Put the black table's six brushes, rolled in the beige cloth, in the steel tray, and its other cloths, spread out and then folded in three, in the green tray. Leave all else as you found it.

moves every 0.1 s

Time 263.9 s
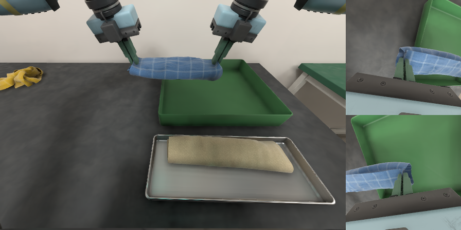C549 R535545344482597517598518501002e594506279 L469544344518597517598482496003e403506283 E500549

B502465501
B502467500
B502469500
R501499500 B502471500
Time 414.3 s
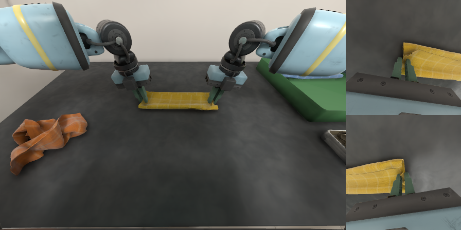C549 R537578334484599501599516498006e604522282 L472577335516599501599484497008e403516286 E500549

hold
hold
hold
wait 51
R501499501 L499500501
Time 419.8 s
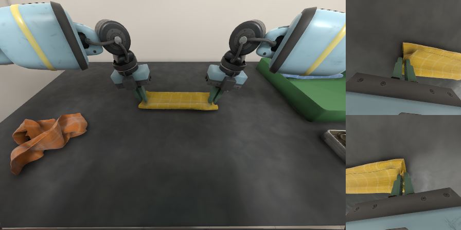C549 R537578334484599501599516498006e604522282 L472577335517599501599483497007e403516286 E500549

R501496501 L499497500499499500500
R501491501500499501490 L500492500
R501487501 L499487500500499499500
R501484501500499501500 L499484500500499498495
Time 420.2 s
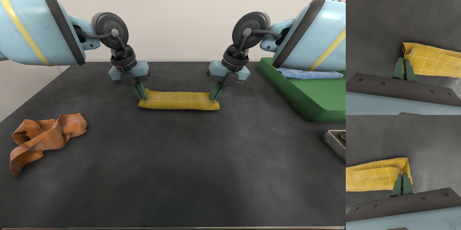C549 R537574334482598500598518499002e604521281 L472573334518598500598482499005e403515285 E500549

R501482501500499502500e501492497 L499483500
R501480502502499501500e500489497 L499480502502499500500
R502478504503500500500e499488497 L499477503504499500500
R501475505504500499500 L498474504505500501500
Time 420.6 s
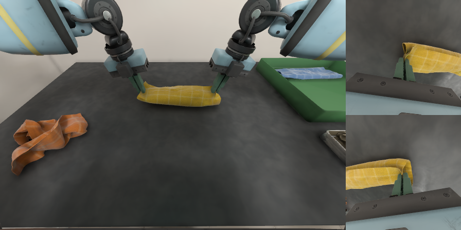C549 R537565335481598503598519500002e603517280 L472565335519598504598481499003e402512284 E500549

R501472506506500499500 L498472506506500501500
R501470507507500499500 L498469508506499501500
R502469507506501499500 L498469508506499501500e502492497
R502472507505501499500 L499472507506500501500e502496499
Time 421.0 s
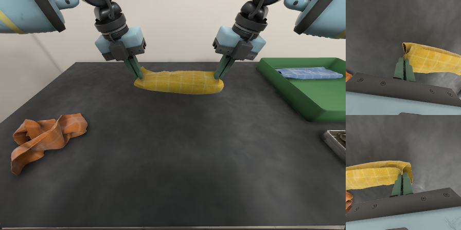C549 R537552338481598512598519501002e602512279 L472552338519597512598481497003e403507282 E500549

R501475506505500499500 L498475507505500501500e502496499
R501481505505500499500 L498481506504499501500
R502488503503500499500 L499488503503499501500
R502494502 L499493502
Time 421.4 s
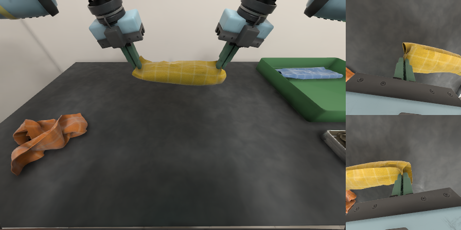C549 R537546340482597517598518503002e601508278 L472545340518597517598482496003e404506282 E500549

hold
hold
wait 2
B500498500
B500496500
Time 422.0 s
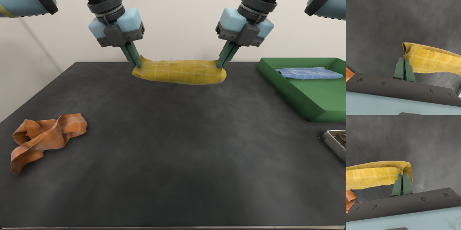C549 R537545340482597517598518503002e601508278 L472545340518597517598482496003e404505282 E500549

B500494500
B500492500
B501489500
B501487500
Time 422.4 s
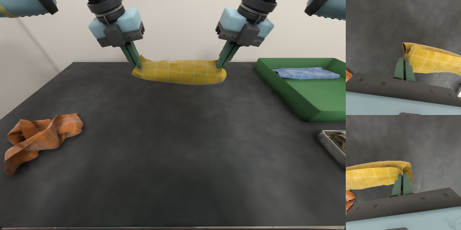C549 R537545340482597517598518503002e601508278 L472545340518597517598482496003e404506282 E500549

B501485500
B500483500
B500481500
B501479500
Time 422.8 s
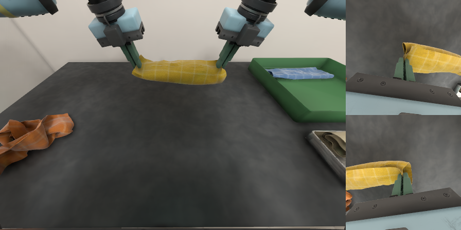C549 R537545340482597517598518503002e600508278 L472545340518597517598482496003e403506282 E500549

B501477500
B501476500
B501474500
B501472500
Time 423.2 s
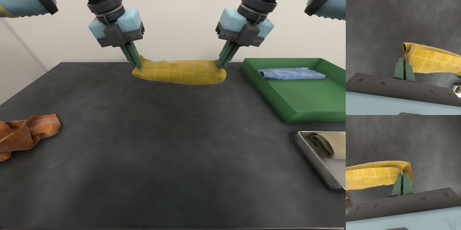C549 R537545340482597517598518503002e600508278 L472545340518597517598482496003e403505282 E500549

B501470501
B501469501
B501468500
B501467500
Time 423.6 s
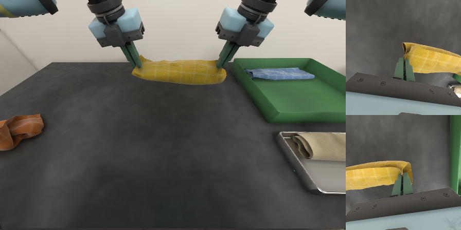C549 R537545340482597517598518503002e599508278 L472545340518597517598482496003e402506282 E500549

B501465500
B501464500
B502463500
B502463500
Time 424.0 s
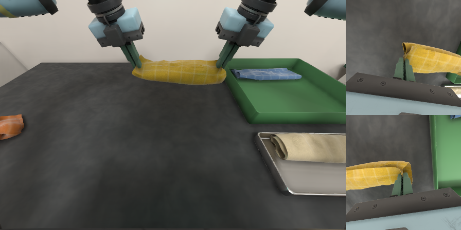C549 R537545340482597517598518503002e599508278 L472545340518597517598482496003e402506282 E500549

B501462500
B501461500
B501461500
B502461500
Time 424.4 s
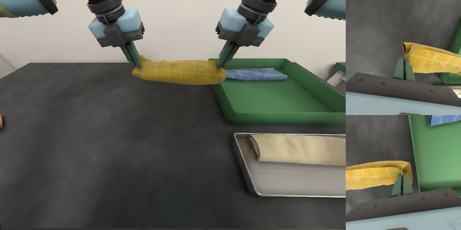C549 R537545340482597517598518503002e601508278 L472545340518597517598482496003e404506282 E500549

B502460500
B501460501
B501460501
B501460500
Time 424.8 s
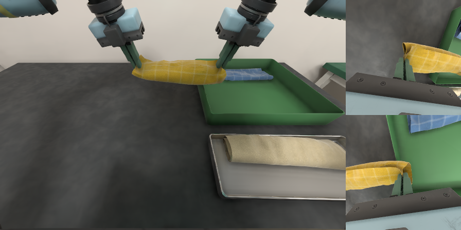C549 R537545340482597517598518503002e599508278 L472545340518597517598482496003e402506282 E500549

B502460500
B502461500
B501462500
B501462500
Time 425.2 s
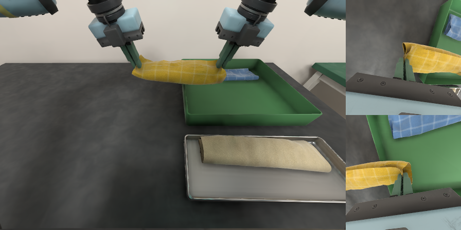C549 R537546340482597517598518503002e599508278 L472545340518597517598482496003e402505282 E500549

B501463500
B501464500
B502465500
B502466500
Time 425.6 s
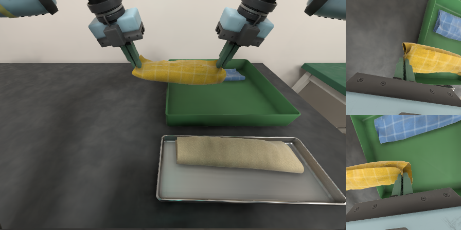C549 R537545340482597517598518503002e599508278 L472545340518597517598482496003e402506282 E500549

B501467500
B501468501
B501469501
B501471500
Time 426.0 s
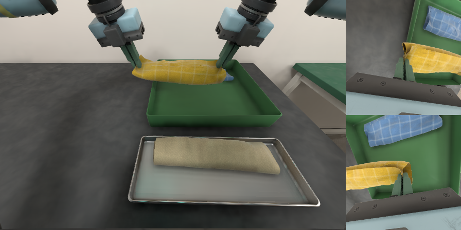C549 R537546340482597517598518503002e599508278 L472545340518597517598482496003e402505282 E500549

B501473500
R501499500 B501475500
B501477500
B501478500
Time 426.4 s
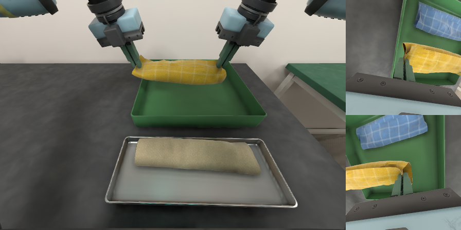C549 R537545340482597517598518503002e601508278 L472545340518597517598482496003e404505282 E500549

B500480500
B500482500
B501484500
B501486500
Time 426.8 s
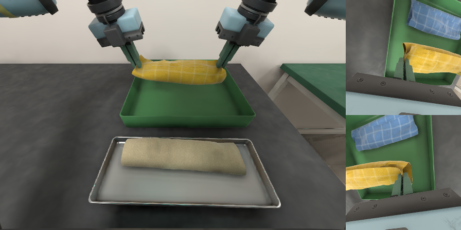C549 R537545340482597517598518503002e600508278 L472545340518597517598482496003e403506282 E500549

B500488500
B500490500
B500492500
B500495500
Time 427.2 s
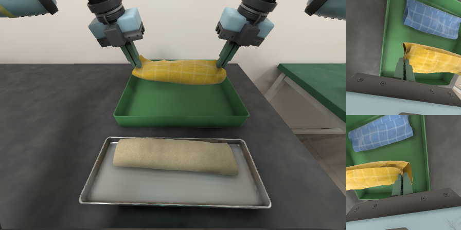C549 R537545340482597517598518503002e601508278 L472545340518597517598482496003e404505282 E500549

B500497500
hold
hold
R501504504 L500503504500500500500
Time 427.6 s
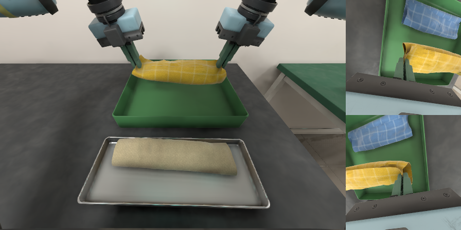C549 R537546340482597517598518503002e601508278 L472545340518597517598482496003e404505282 E500549

R501508508 L500508509
R503513512499500499500 L500513514499500501500
R504516515499501499500 L501516517499500502500
R504518516500501498500 L501518516
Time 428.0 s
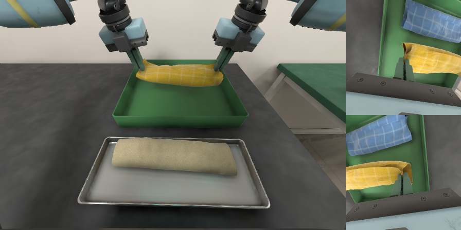C549 R538552345483597516599517502002e599511280 L473551346517597516599484496003e408508285 E500549

R503518514500501498500 L500518514499500501500
R502518510 L498517511499499501500
R502518507499500499500 L498518508499499502500
R502518505498500499500 L499518505499500502500
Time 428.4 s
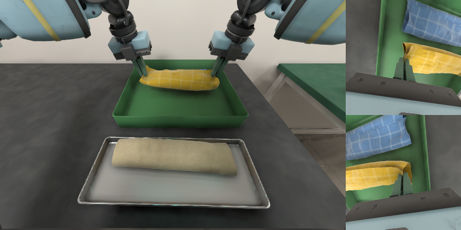C549 R538560349484598514599516501002e597514283 L473559350515598514599485497003e411512287 E500549

R502518504 L499518504498500501500
R501517503499500498500 L498516504
R501516502498500498500 L498516503499499501500
R501514502 L498514501499499501500
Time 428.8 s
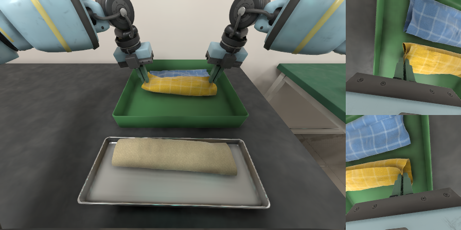C549 R538567350486598512599514501002e596518285 L473566351515598512599486497003e412516289 E500549

R502514501499501500500 L498514501499500501500
R502513500499501500500 L498514501498500501500
R502513500499500499500 L499513500
R502513501499500499500 L499511500
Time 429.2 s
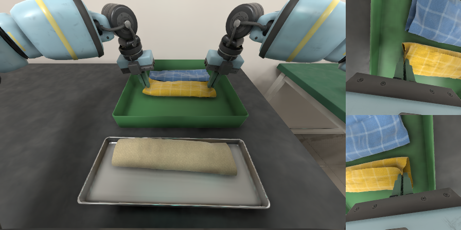C549 R538573350486598510599514500002e596521285 L473572351514599510599486497003e412519290 E500549

R502511501499500500500 L498510501499500500500
R502507501499500500500 L498508501
R502504500 L498505500
R501503500
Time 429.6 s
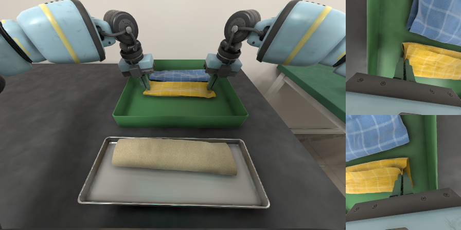C549 R538575350485599509599515500002e596522286 L473574351515599509599485497003e412521291 E500549

hold
hold
R502502501 L498502502
hold
R502501502501500499500 L498501502501499501500
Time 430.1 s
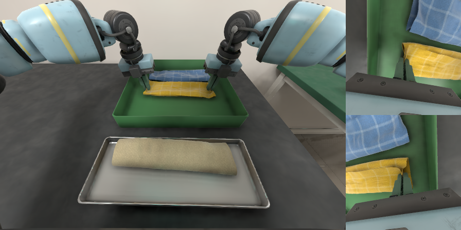C549 R538575351485599509599515500002e596522286 L473574351515598509599485497003e412521291 E500549

R502501502501500499510 L498501502501499501510
R503501501501500499506 L497501501501500501505
R502501501501500499503
R501499500 L498499500500500501507
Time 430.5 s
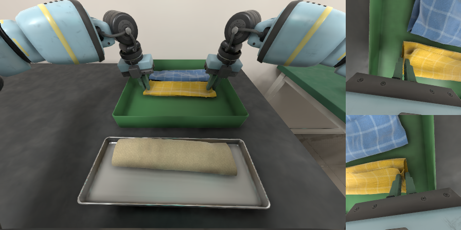C549 R539575351487599511599513501012e596522286 L472575351514599510599486497006e412521290 E500549

R502499500500501498500 L497499500500499502500
R505499500500501497500 L496499500500499502500
R506499500500500497500 L494498500500500503500
R509498500500500497500 L491498500500500504500
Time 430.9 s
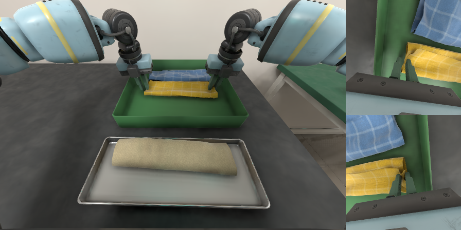C549 R542575351491599511600509500012e596521286 L470574352510599510600491498013e412520290 E500549

R511498500500500496503e500494499 L490499500500500504500
R510498500500501496500e500493498 L490499500500499504500
R507497500500501496504 L492498500500499504504e501493498
R504496499501500498500 L495495500501500503500e501492498
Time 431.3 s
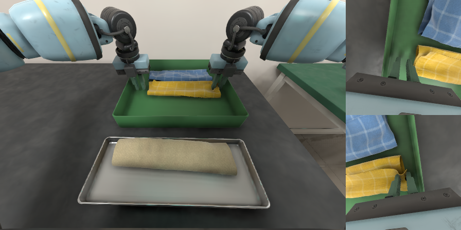C549 R545574351497599511600504499016e596519285 L466573352504599511600496499017e412518289 E500549

R502490500502500499500 L499489500502500501500
R501487499502500500500 L499488498502500500500
R500483498502500500503 L499483499502500499503
R501483497502500500500 L499482498502500500500
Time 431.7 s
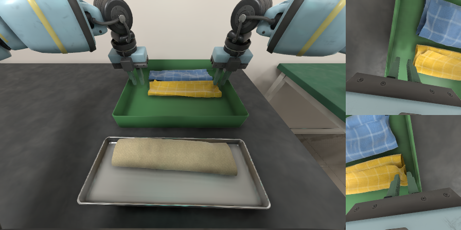C549 R546567350497599514600503499019e597516283 L466567351504599514600496499020e411514288 E500549

R501483498502500500504 L500482497503500500503
R501483497503500500500 L500482497503500500500
R500482496504500501503 L500483496503500499504
R500482495504500501500 L500482494504501499500
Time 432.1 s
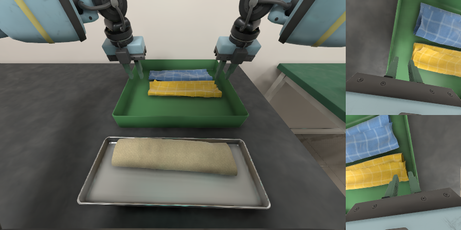C549 R546560349496598519600504500026e599513281 L466559349505598519600496498027e409511286 E500549

R500481493505499501503 L499481494505501499503
R500480492505499502500 L499481493505500498500
R500481492505500502504 L500480492506500498503
R500482493505500501500 L500481492506500499500
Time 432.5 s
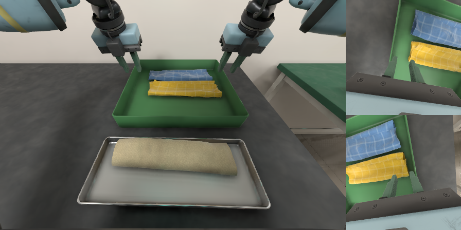C549 R546551345494596527600506501033e603510277 L465550346507596527600494497033e404507282 E500549

R500483493505499501503e509500494 L500483493505500499504e491500496
R501485493505499501500e509502495 L500486494504501499500e491505498
R501489495504500501503 L500488495503501499503e492505498
R500491496 L500491496503500499500e495501498
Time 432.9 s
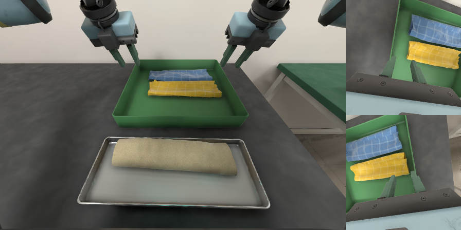C549 R546545343492594533600508502039e607509275 L465544344509594533600492496040e400507281 E500549

R500494497502500501500e503503500 L500494497e497498497
R500498499
R500500500500500500500
hold
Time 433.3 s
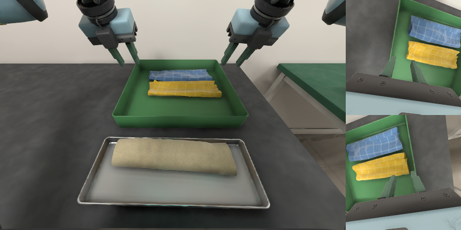C549 R546544342492594534600508502039e608510275 L465543343509594534600492496040e399507280 E500549

hold
hold
B500501500
B500503500
B500505500
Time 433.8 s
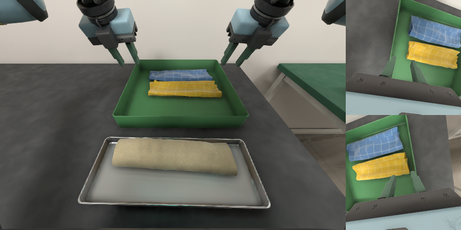C549 R546544342492594534600508502039e608510275 L465543343509594534600492496040e399507280 E500549

B500507500
B499510500
B499512500
B500514500
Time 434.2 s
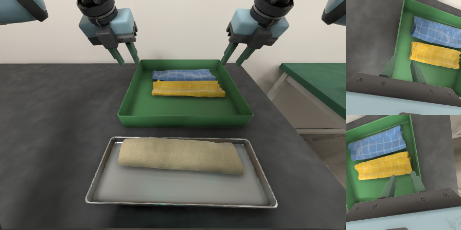C549 R546544342492594534600508502039e608510275 L465543343509594534600492496040e399507280 E500549

B500516500
B499518500
R500500500 B499519500
B499521500
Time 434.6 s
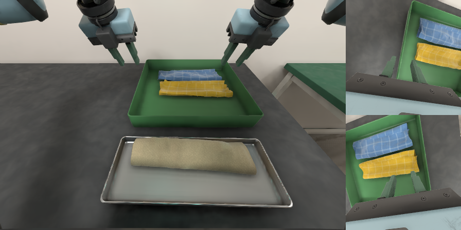C549 R546544342492594534600508502039e608510275 L465543343509594534600492496040e399507280 E500549

B499523500
B499525500
B499527500
B499528500
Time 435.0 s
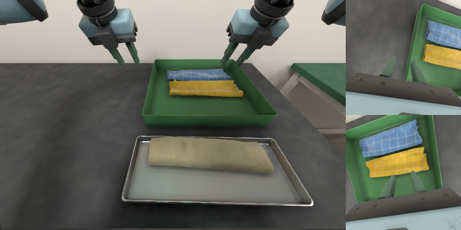C549 R546544342492594534600508502039e608510275 L465543343509594534600492496040e399507280 E500549

B499530500
B499531500
B499532500
B499534500
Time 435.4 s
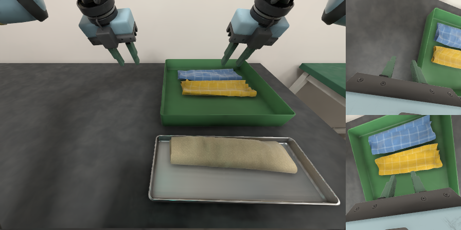C549 R546544342492594534600508502039e608510275 L465543343509594534600492496040e399507280 E500549

B499535499
B499536499
B499537500
B498537500
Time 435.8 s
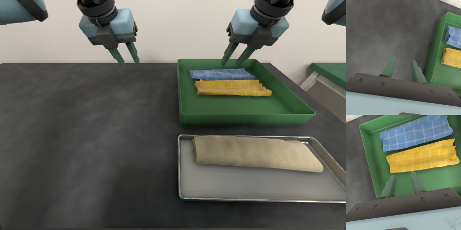C549 R546544342492594534600508502039e608510275 L465543343509594534600492496040e399507280 E500549

B498538500
B499539500
B499539500
B499540500
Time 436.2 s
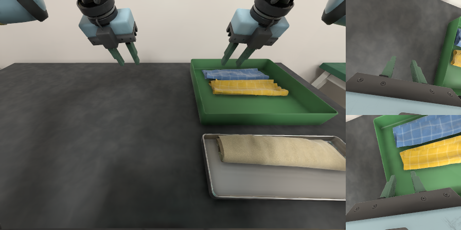C549 R546544342492594534600508502039e608510275 L465543343509594534600492496040e400507280 E500549

B498540500
B498540500
B499540500
B499540500
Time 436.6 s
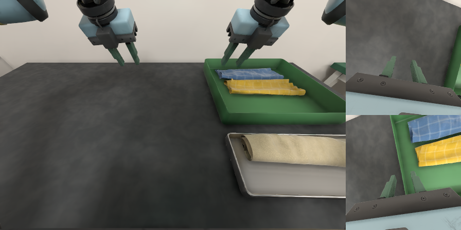C549 R546544342492594534600508502039e608510275 L465543343509594534600492496040e399507280 E500549

B498539500
B498539500
B499539500
B499538500
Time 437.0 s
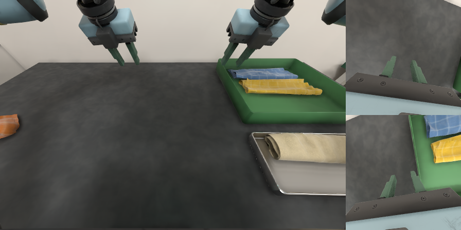C549 R546544342492594534600508502039e608510275 L465543343509594534600492496040e399507280 E500549

B499537500
B499537500
B499536499
B498535499
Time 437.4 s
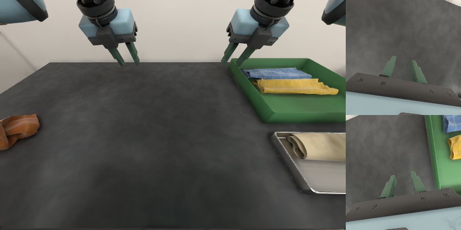C549 R546544342492594534600508502039e608510275 L465543343509594534600492496040e400507280 E500549

B498534500
B499532500
B499531500
B499530500
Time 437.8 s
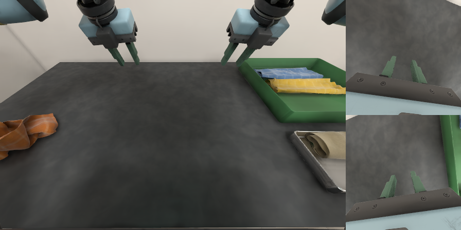C549 R546544342492594534600508502039e608510275 L465543343509594534600492496040e399507280 E500549

B499528500
B499526500
B499525500
B499523500
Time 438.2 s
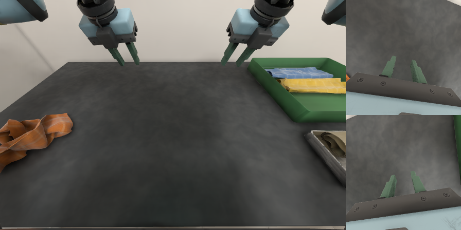C549 R546544342492594534600508502039e608510275 L465543343509594534600492496040e399507280 E500549

B499521500
B500520500
B500518500
B499516500
